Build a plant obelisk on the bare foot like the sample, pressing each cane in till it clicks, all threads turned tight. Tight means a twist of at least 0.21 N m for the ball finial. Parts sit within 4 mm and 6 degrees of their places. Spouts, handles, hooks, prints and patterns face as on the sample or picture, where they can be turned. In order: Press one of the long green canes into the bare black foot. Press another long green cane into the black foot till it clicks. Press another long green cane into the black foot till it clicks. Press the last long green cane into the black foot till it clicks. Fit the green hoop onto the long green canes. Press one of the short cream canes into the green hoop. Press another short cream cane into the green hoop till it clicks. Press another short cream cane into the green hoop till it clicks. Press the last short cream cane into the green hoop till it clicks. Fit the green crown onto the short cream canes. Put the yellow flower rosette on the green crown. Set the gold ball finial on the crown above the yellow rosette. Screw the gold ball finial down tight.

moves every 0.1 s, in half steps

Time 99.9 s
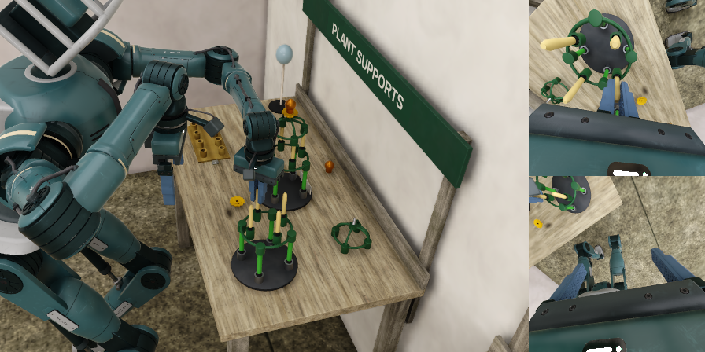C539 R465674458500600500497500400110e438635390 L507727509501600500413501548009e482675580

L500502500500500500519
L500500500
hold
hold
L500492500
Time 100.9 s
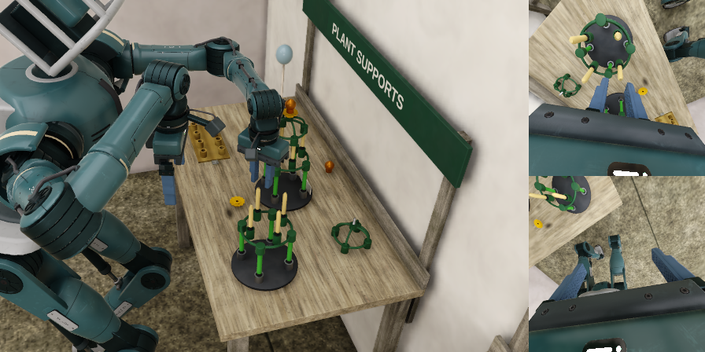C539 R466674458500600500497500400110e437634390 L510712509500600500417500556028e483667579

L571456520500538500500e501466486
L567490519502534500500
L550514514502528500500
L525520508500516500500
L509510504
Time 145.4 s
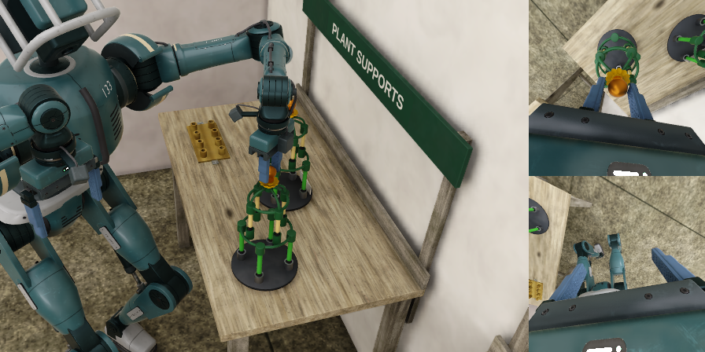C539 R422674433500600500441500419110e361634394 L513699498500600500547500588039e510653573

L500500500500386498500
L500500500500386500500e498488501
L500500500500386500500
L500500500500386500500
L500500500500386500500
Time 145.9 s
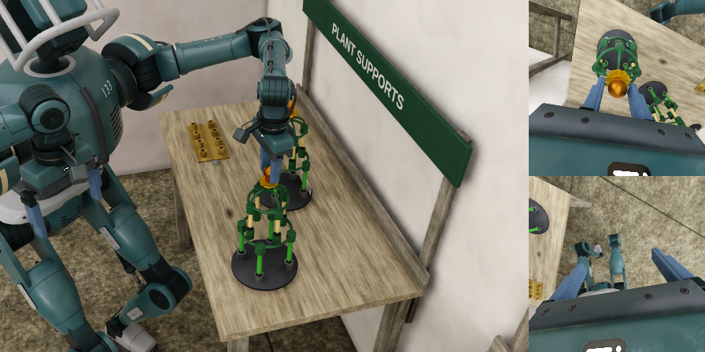C539 R422674433500600500441500419110e361634394 L513699498500600500450500586039e510652573

L500500500500386498500e498490501
L500500500500394498500
L500500500500430500500
L500500500
hold
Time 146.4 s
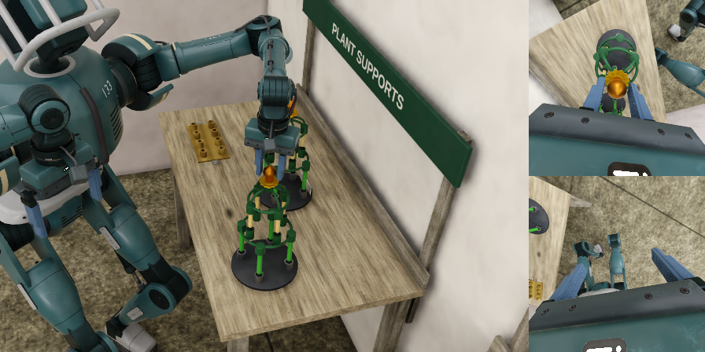C539 R423674433500600500441500419110e361634394 L513699498500600500405500532039e509650573

hold
L500500500500546500488
L500500500500590500500e502506500
L500500500500614500500
L500500500500614500500e500502498
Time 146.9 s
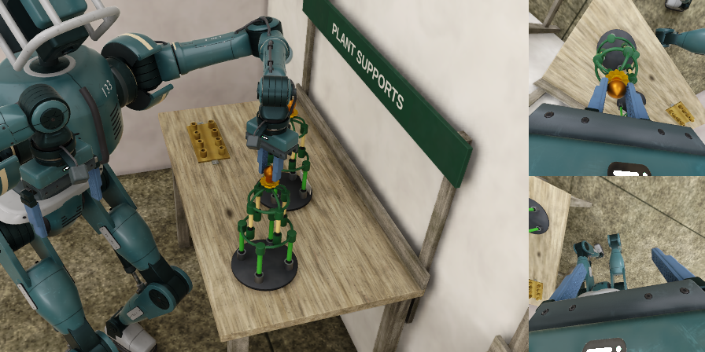C539 R422674433500600500441500419110e361634394 L513699498500600500433500574030e510651573

L500500500500614500500
L500500500500614502500
L502500500500614502500
L500500498498614501500e501508502
L500500498498614500500
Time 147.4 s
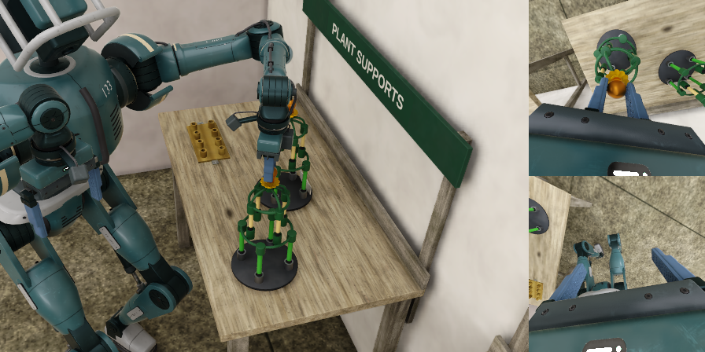C539 R422673433500600500441500419110e361634394 L513699498500600500527500596030e510653573

L500500498498616500500
L500500498500616502500e500502500
L500502500500614502500
L498502500500614502500
L498502500500614502500
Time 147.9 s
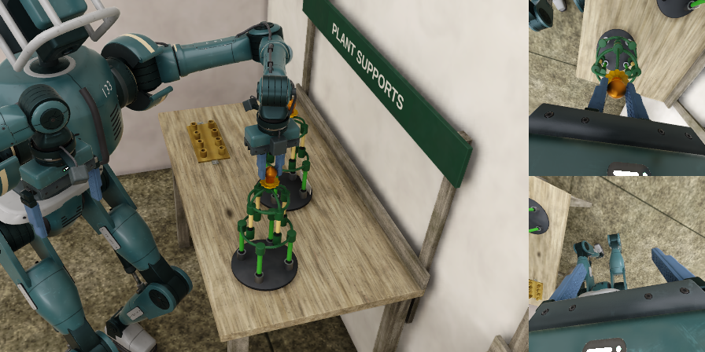C539 R422674433500600500441500419110e361634394 L513699498501600500596499527030e510655573

L499502498500616502500e501508502
L499502498500616502500
L498502500500614502500
L500502500500614502500e500504498
L500502500501614502500
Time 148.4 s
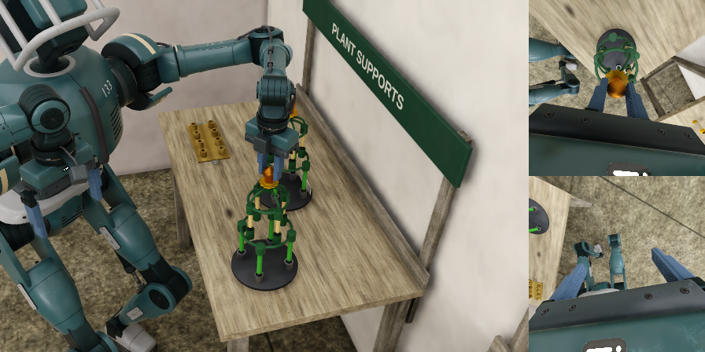C539 R422674433500600500441500419110e361634394 L513699498501600499573499432030e511657573

L500502500501614502500
L498502500500614500500
L500502500500616500500e500502500
L500502500500614500500
L500502500502614500500
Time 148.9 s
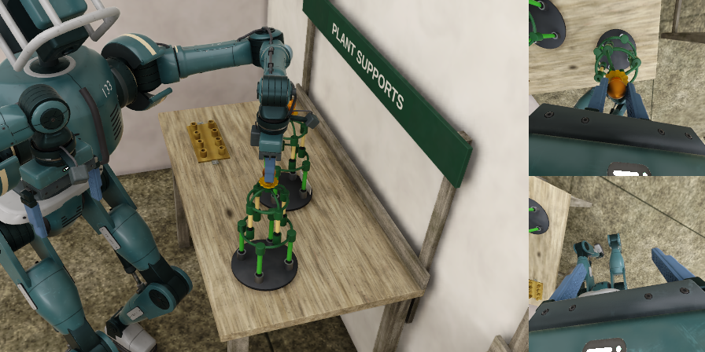C539 R422674433500600500441500419110e361634394 L513699498500600499481499402030e511658572

L500502500500614500500
L500500500500614500500e500500500
L500500502500614500500
L500500500500600500510
L500500500500524500508
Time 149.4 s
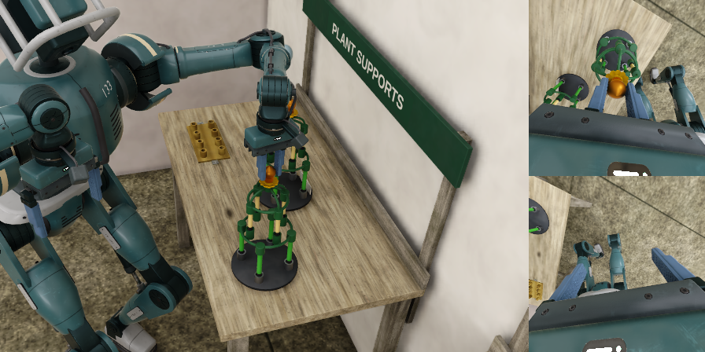C539 R422674433500600500441500419110e361634394 L513700498500600499408500462030e511659572

L500500500500442500500
L500500500500396500500e500494502
L500500500500386500500
L500500500500386498500
L500500500500386498500e499490498
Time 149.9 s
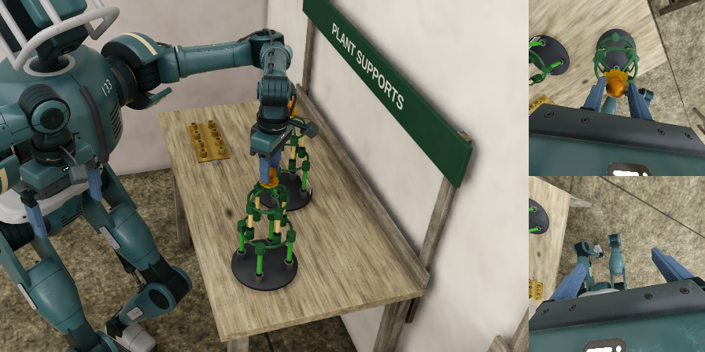C539 R422674433500600500441500419110e361634394 L513700498500600499461499408038e511659572

L500500500500386500500
L500500500500386500500
L500500500500386500500
L500500500500386500500e500494502
L500500500500386500500
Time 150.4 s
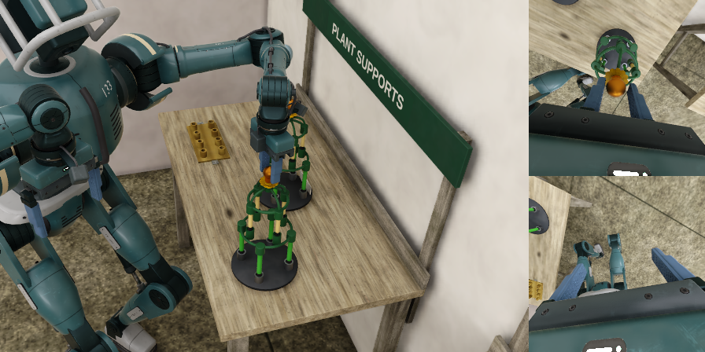C539 R423674433500600500441500419110e361634394 L513700498500600499557499418038e511657572

L500500500500386500500
L500502500500386500500e498490501
L500500500500386500500
L500498500500386500500
L500498500500384500500
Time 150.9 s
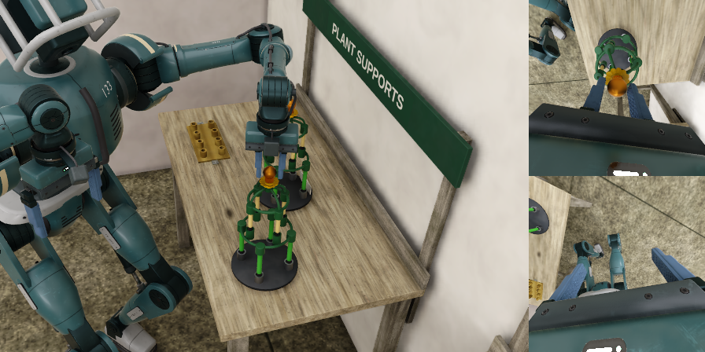C539 R422674433500600500441500419110e361634394 L513700498500600499600500505038e511656573

L500500500500386500500e498488500
L500500500500386500500
L500500500500386500500
L500500500500384500500
L500500500500386498500
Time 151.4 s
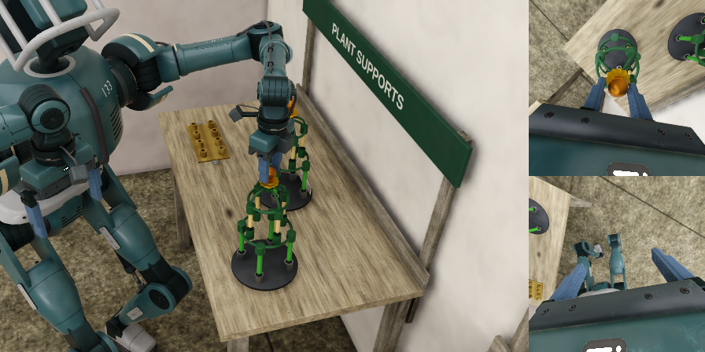C539 R423674433500600500441500419110e361634394 L513700498500600499548501588038e510654573

L500500500500386498500e498490500
L500500500500386500500
L500500500500386500500
L500500500500386500500e498488500
L500500500500386500500
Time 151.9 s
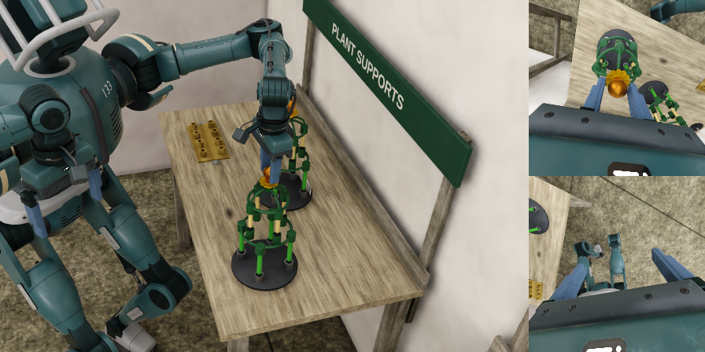C539 R423674433500600500441500419110e361634394 L513700498500600500451500587038e510652573

L500500500500386500500
L500500500500394500500
L500500500500430500500
hold
hold
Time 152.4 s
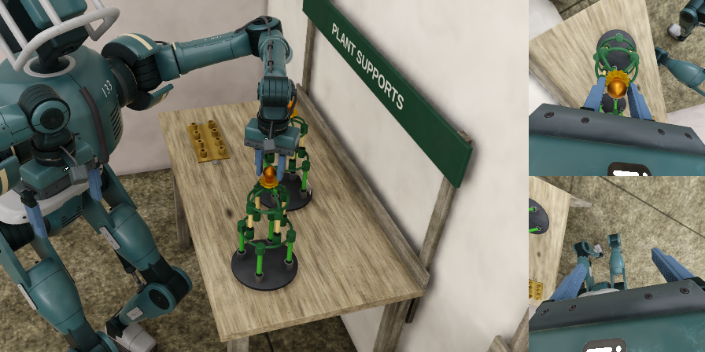C539 R422674433500600500441500419110e361634394 L513700498500600500406500533038e510651573

hold
L500500500500546500489e500498502
L500500500500590500500
L500500500500612500500
L500500500500614500500
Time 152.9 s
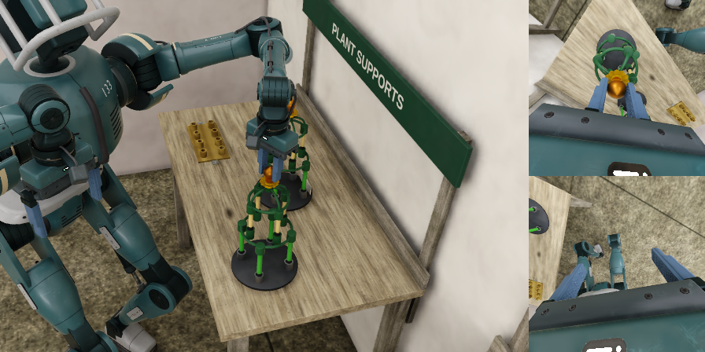C539 R422674433500600500441500419110e361634394 L513700498500600500433500574030e510652573

L500500500500616500500e500502500
L500500500500614500500
L500500498500614502500
L502500499500614502500
L500500498498616501500
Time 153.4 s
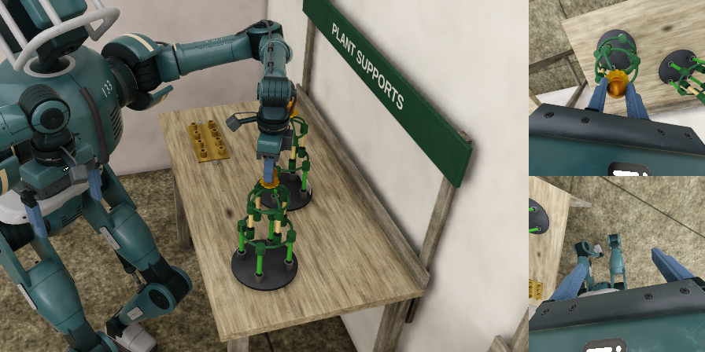C539 R422674433500600500441500419110e361634394 L513700498500600500528500596030e510654573

L500500500498616501500e500502502
L500500500498614501500
L500500498498614501500
L499500498498614501500
L499500498500616502500
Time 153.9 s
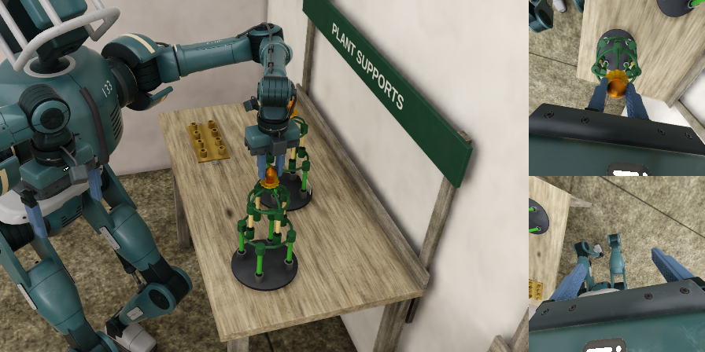C539 R423674433500600500441500419110e361634394 L513700498500600500597500526030e511655573

L498500500500614502500e500500500
L500502500500614502500
L500502500500614502500
L498502500500614502500
L498502500500614502500
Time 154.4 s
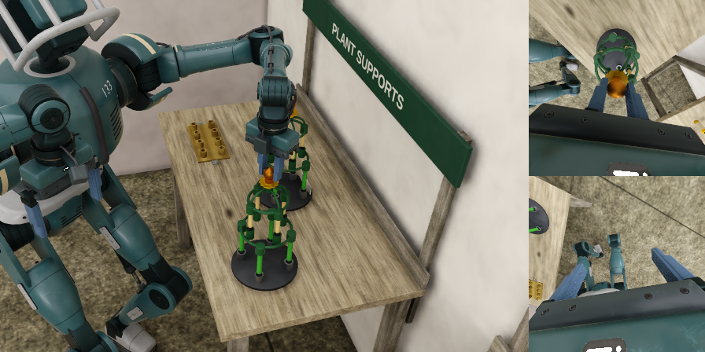C539 R423674433500600500441500419110e361634394 L513700498500600499573499432030e511657573

L498502500500616500500e500502500
L500500500500616500500
L500500500500614500500
L500500500500614500500
L500500500500614500500e500502498
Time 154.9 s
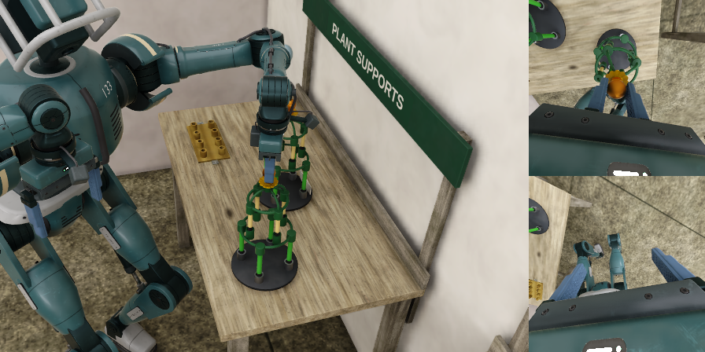C539 R423674433500600500441500419110e361634394 L513700498500600499480499402030e511659572

L500500500500616500500
L500500500500614500500
L500500500500614500500
L500500500500600500508e500500500
L500500500500524500500
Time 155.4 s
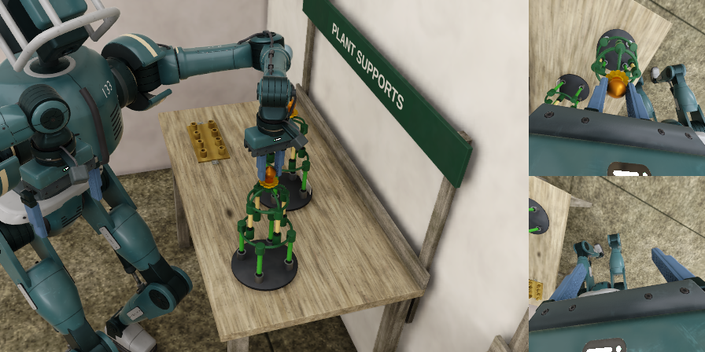C539 R423674433500600500441500419110e361634394 L513700498500600500407500463035e511660572

L500500500500440500500
L500500500500394500500
L500500500500384500500e499494504
L500500500500386498500
L500500500500384498500
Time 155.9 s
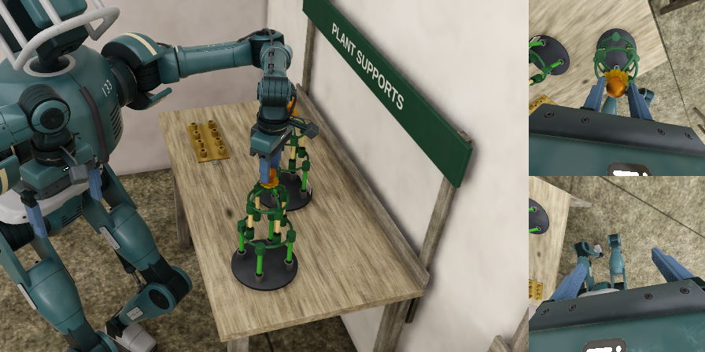C539 R422674433500600500441500419110e361634394 L513700498500600499460500408038e511659572

L500500500500384500500e498490500
L500500500500384500500
L502500500500386500500
L500500500500386500500
L500500500500384500500
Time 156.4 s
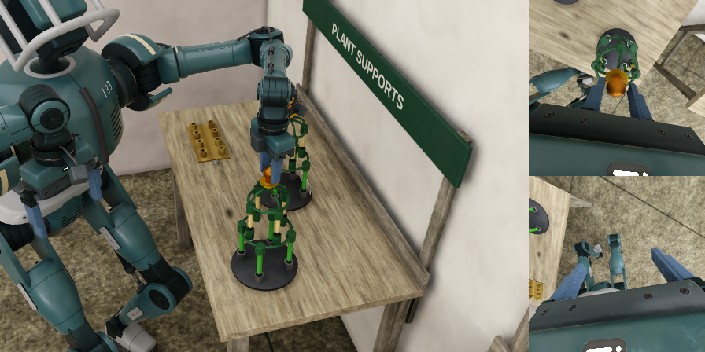C539 R423674433500600500441500419110e361634394 L513700498500600499558500418038e511657573

L500500500500384498500e500492502
L500500500500386498500
L500500500500386500500
L500500500500386500500e498490501
L500500500500384500500
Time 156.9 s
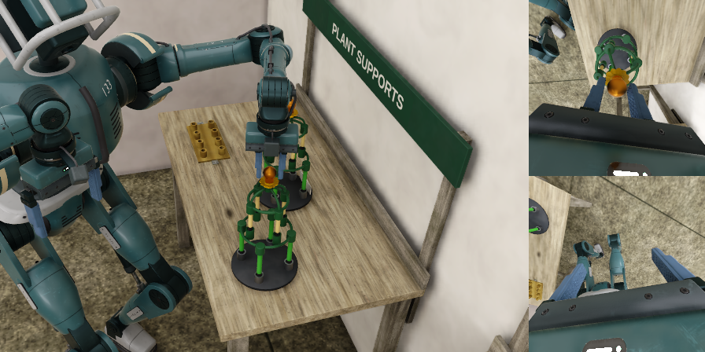C539 R423674433500600500441500419110e361634394 L513700498500600500600500507038e511656573

L500498500500384500500
L500500500500384500500
L500500500500384500500e498488500
L500500500500386500500
L500500500500386500500
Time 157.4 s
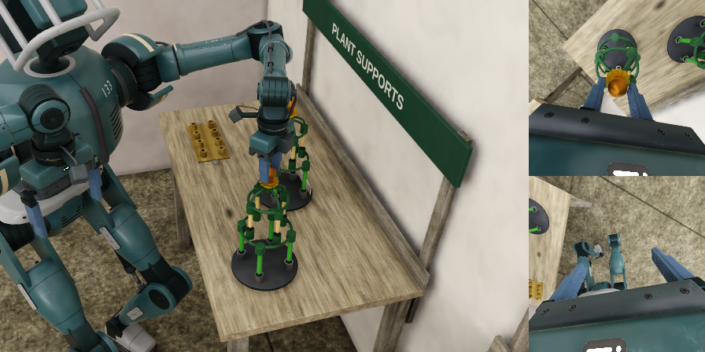C539 R422674433500600500441500419110e361634394 L513700498500600500546500589038e510653573

L500502500500384500500
L500500500500384498500
L500500500500386498500e498488501
L500500500500386500500
L500500500500386500500
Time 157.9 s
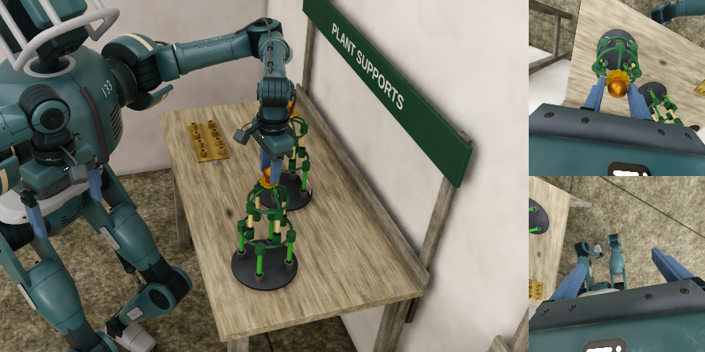C539 R422674433500600500441500419110e361634394 L513700498500600500448500585038e510652573

L500500500500384500500
L500500500500392498500e498488501
L500500500500430500500
L500498500500472500500
L500500500
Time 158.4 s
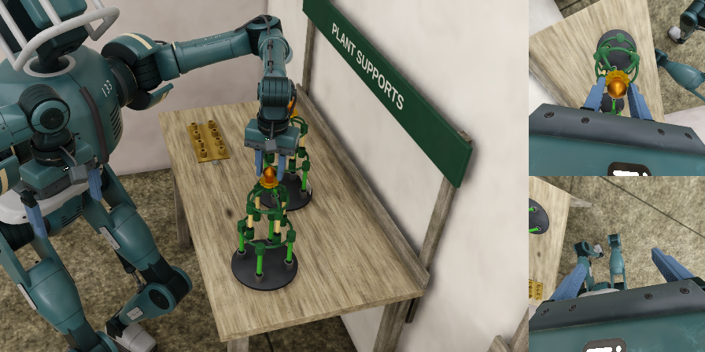C539 R422674433500600500441500419110e361634394 L513700498500600500404500529038e510650573

hold
L498500500500508500489
L500500500500546500500
L500500500500588500500
L500500500500610500500
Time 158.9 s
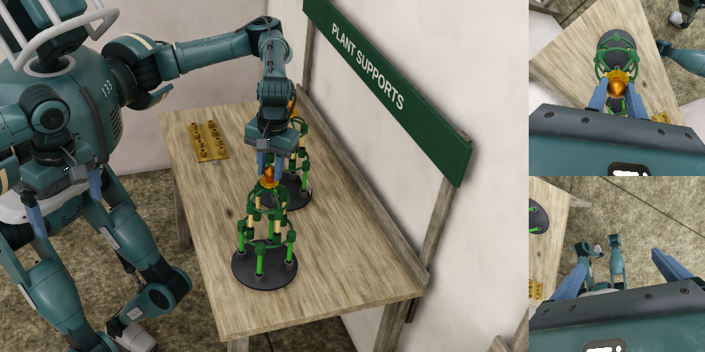C539 R422674433500600500441500419110e361634394 L513700498500600500418500557030e510651573

L500500500500610500500e500502500
L500500500500584502500
L500500500500556502500
L500502500500540500500
L500502500500538500500
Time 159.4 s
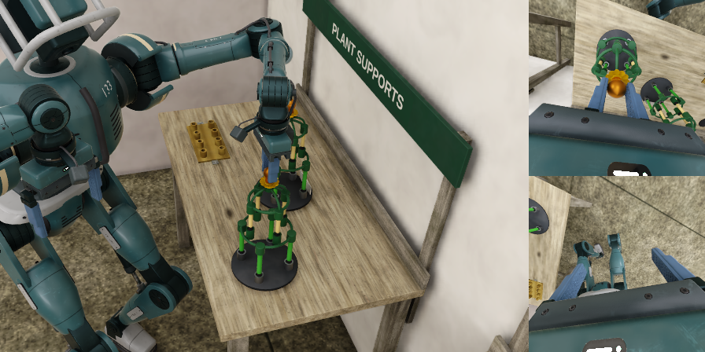C539 R423674433500600500441500419110e361634394 L513700498500600500472500596030e510652573

L502502499500538500500
L502502499500542500500
L500502498500568500500
L500502500500596500500e500502498
L500502500500610502500
